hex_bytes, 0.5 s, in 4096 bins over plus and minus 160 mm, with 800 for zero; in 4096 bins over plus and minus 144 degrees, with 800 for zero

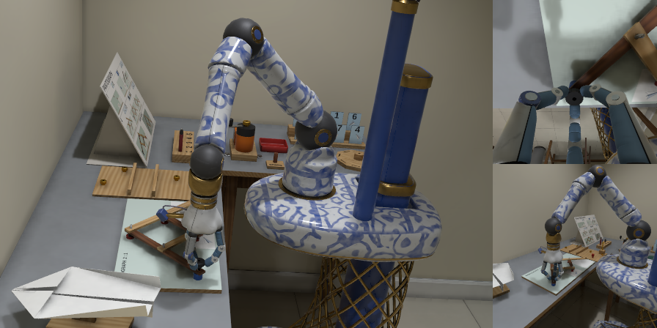R -29 802 1242, 0 100 0, 45 0 89, 22, tips 0 -19 146, 16 9 146, -17 10 146. Base. Camera 862, 4 40 91, 99 -10 0

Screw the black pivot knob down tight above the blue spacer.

80180484B800800800F2D800800800800800800800800800800800800
